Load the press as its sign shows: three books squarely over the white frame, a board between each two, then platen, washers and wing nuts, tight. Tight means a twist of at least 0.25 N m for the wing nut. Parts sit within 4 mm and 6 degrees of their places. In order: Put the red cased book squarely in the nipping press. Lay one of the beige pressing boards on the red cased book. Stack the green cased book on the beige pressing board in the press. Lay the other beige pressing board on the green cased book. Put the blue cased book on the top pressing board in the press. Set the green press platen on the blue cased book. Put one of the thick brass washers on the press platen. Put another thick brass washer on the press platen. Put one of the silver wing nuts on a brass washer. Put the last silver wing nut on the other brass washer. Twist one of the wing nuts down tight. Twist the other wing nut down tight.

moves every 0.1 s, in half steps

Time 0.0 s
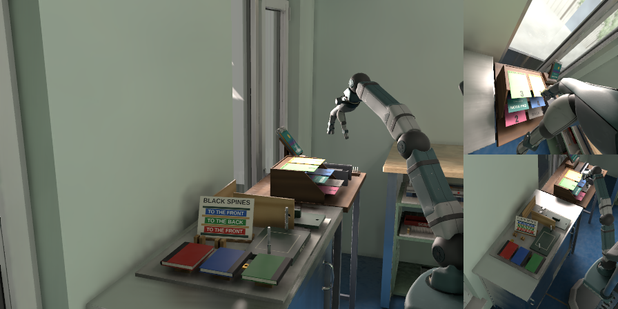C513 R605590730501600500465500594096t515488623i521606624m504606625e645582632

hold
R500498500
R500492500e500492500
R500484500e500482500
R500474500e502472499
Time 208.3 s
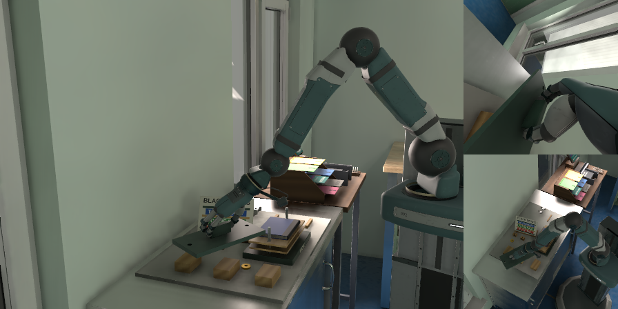C513 R494623563467584544422503437064t515508624i521586625m504587625e584504562

R504492499 B446498546
B439497548
B435497553
R503492501 B432496556
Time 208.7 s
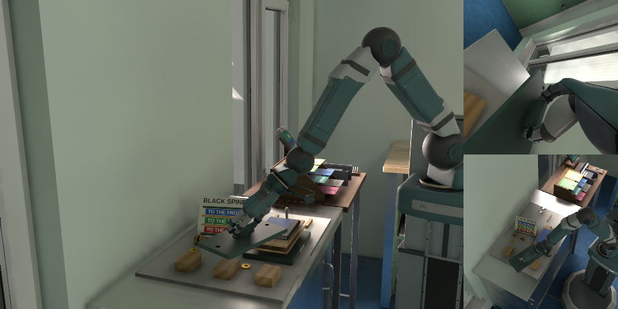C513 R512623561461584539432503426064t515508625i521586625m504587626e600504574

B430496556
B431496555
B435497551
B441497547
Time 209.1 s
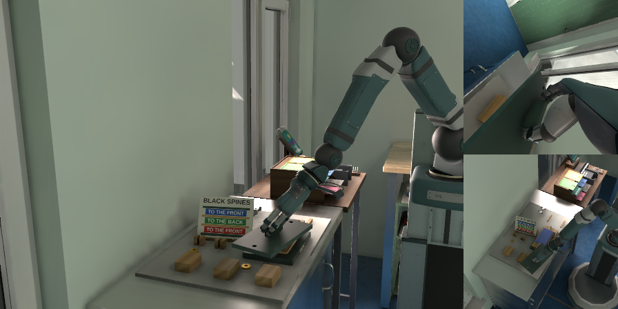C513 R532622564456584532445503417064t515508625i521586625m504587626e618504590

B448498541
B457498535
R500496500 B468499526
B480499516
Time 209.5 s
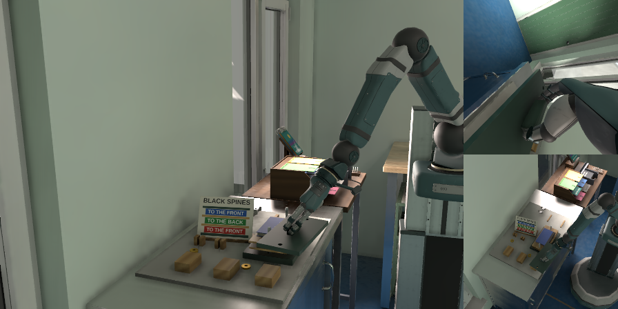C513 R545622567452584527454502411064t515508625i521586625m504587626e627504602

R498496500 B490499505
B493499500
B488499497
B478500495
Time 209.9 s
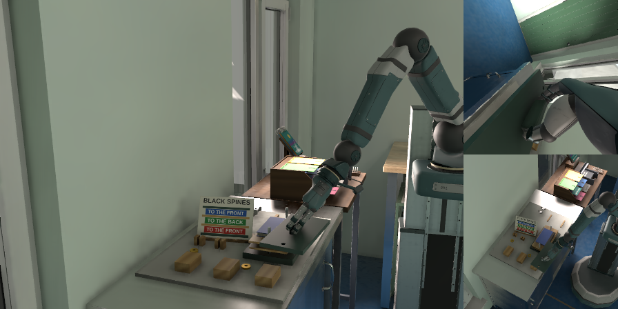C513 R547623569452584527455503411064t515508625i521586625m504587626e629504606

B468500491
B459500488
B451500487
B444500484
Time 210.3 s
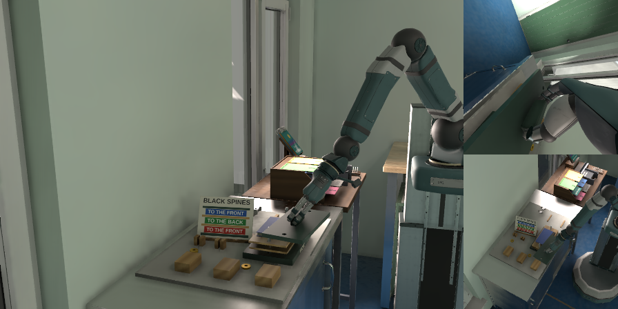C513 R549623588453584528453503412064t515508625i521586625m504587625e632504622

B438501483
B433501482
B430501482
B427501482
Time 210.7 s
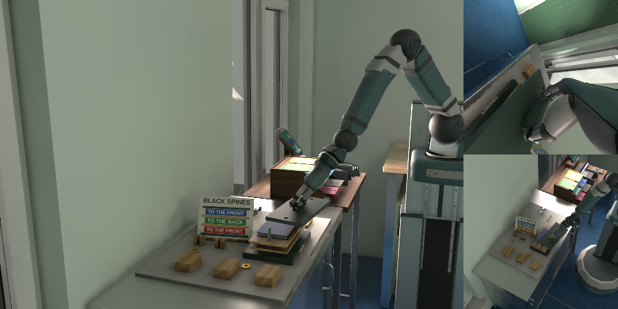C513 R555622620454584530449503414064t515508625i521586625m504587626e639504650

B427501481
B427501482
R502494499 B428502482
B431502482
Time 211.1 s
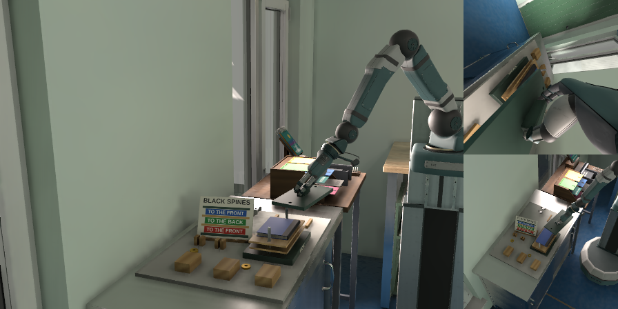C513 R563622655456584533444503417064t515508625i521586625m504587626e648504681

B436501485
B441501488
B448501488
B455501488
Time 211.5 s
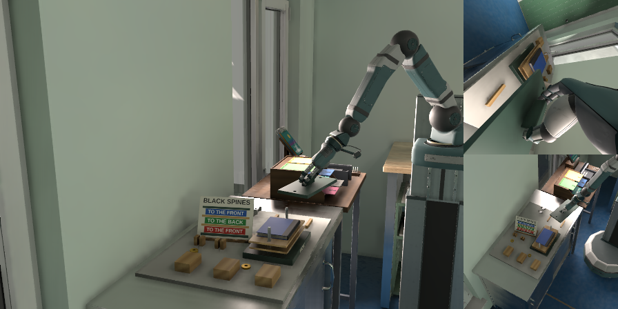C513 R571622684457584534441503419064t515508625i521586625m504587625e657504706

B463501492
B472501494
B482501497
B491500500
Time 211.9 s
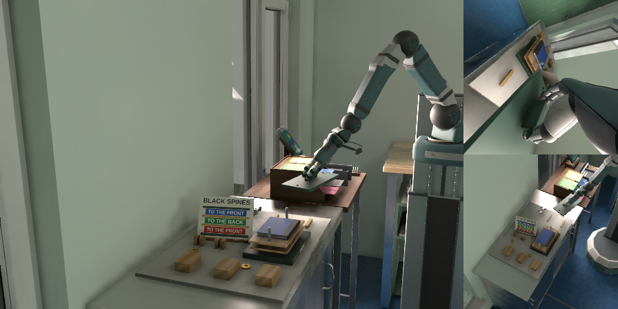C513 R575622698458584535439503421064t515508625i521586625m504587625e662504718

hold
hold
hold
hold
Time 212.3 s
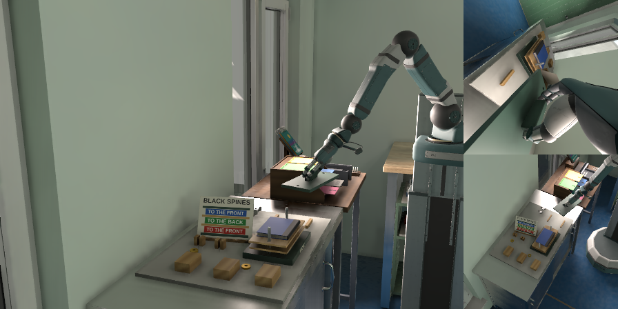C513 R575622698458584535439503421064t515508625i521586625m504587625e662504719

R503494501
hold
hold
hold
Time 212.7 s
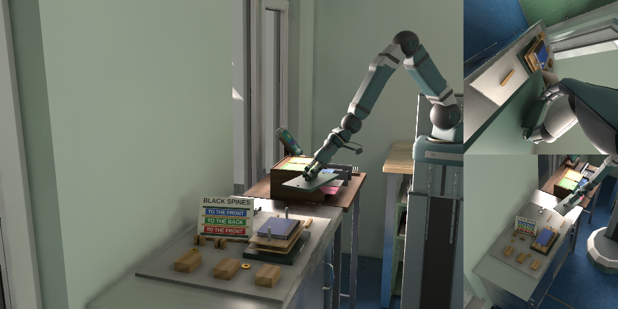C513 R575622698458584535439503421064t515508625i521586625m504587625e662504719

E502500
E517500
E546500
E581500
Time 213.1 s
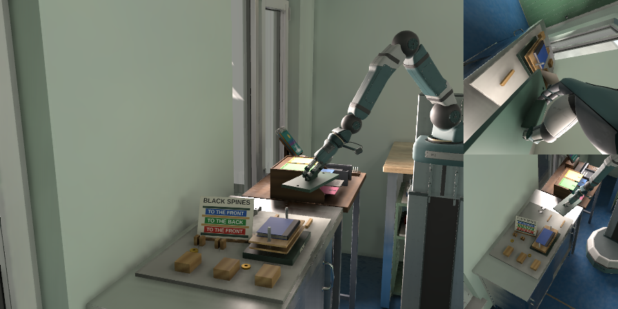C513 R575622698458584535439503421064t515508625i521586625m504587625e662504719

E613500
E634500
E640500
E630500
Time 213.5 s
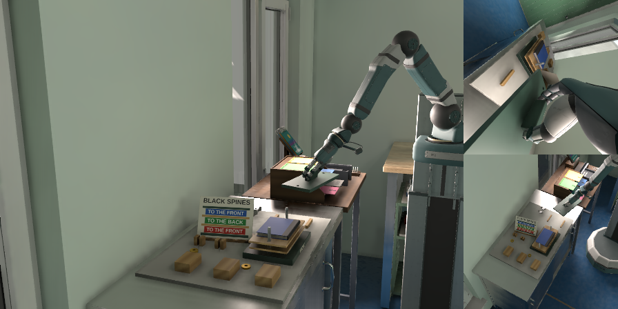C513 R575622698458584535439503421064t515508625i521586625m504587625e662504719

E605500
E568500
hold
hold
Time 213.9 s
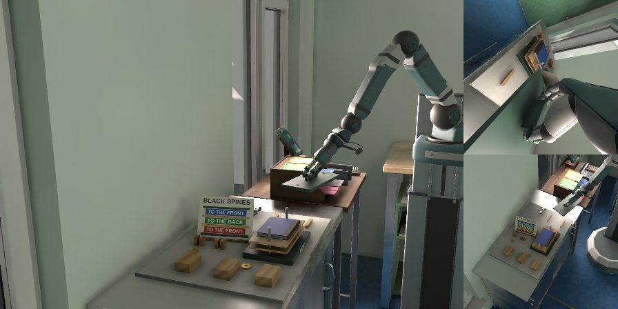C513 R575622698458584535439503421064t515508625i521586625m504587625e662504719

hold
hold
hold
hold
R494492482500496500500
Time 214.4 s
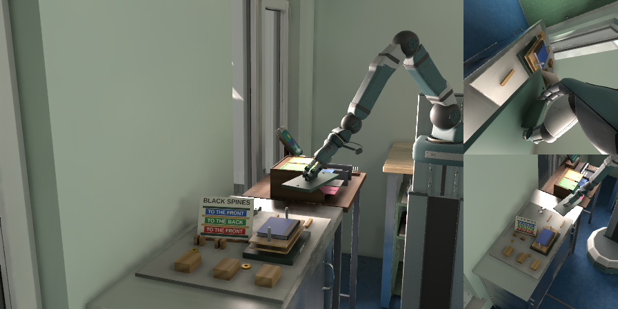C513 R575622698458584535439503421064t515508625i521586625m504587626e662504719

R483492462500494500500
R471490436500490500500
R464490417499488502500
R457488406499486502500
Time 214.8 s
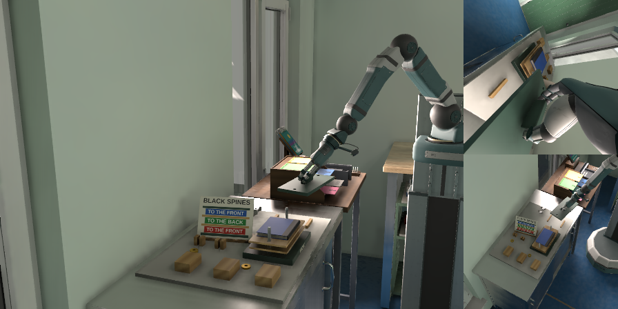C513 R568622684455584532445503416064t515508625i521586625m504587625e659507714

R455488400499486502500
R455488398500486500500
R455488398500486500500
R455486398499486502500
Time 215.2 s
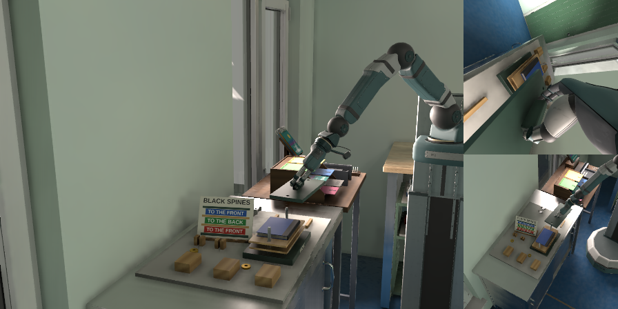C513 R558621664453584528454503411064t515508625i521586625m504587625e654515706

R456486396499488502500
R457486397499488502500
R455488398499490502500
R453486399499490502500
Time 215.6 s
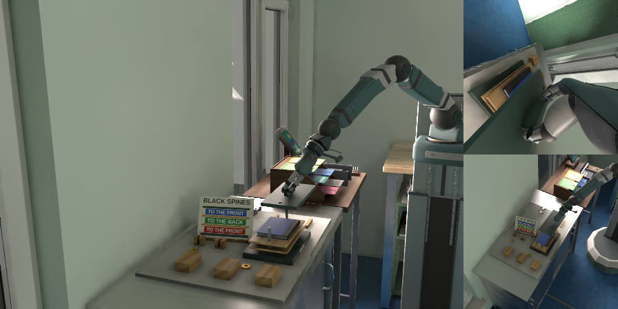C513 R548620643451584524461503408064t515508625i521586625m504587625e649526697

R456486399498490503500
R458486404498492503500
R463490414499492502500
R474502442
